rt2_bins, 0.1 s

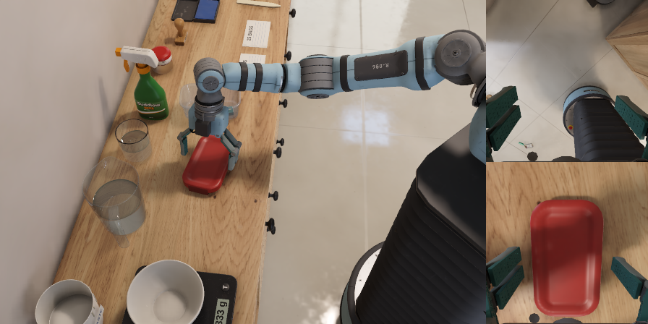R 434 -531 34, 20 15 -97, 58 -82 -1, 114. L 552 212 66, 0 0 -100, 0 -100 0, 120. Camera 795 98 991, -35 -48 -80, -79 61 -2

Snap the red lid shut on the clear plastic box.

0 129 129 124 127 129 129 13 128 128 128 128 128 128 0
